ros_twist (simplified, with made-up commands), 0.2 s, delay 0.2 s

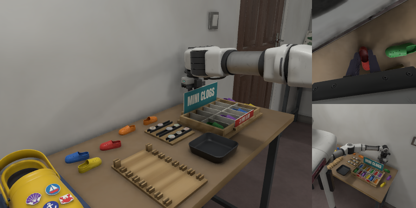R 683 -513 25, -1 0 -100, -58 -82 1, 21. Base. Camera 403 514 385, 40 -85 -33, -91 -41 -3

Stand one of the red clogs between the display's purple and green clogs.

twist: {linear: {x: 0.000, y: 0.000, z: 0.071}, angular: {x: 0.00, y: 0.00, z: 0.00}}
gripper: {position: 0.000}
cmd_vel: {linear: {x: 0.000, y: 0.000}, angular: {z: 0.00}}
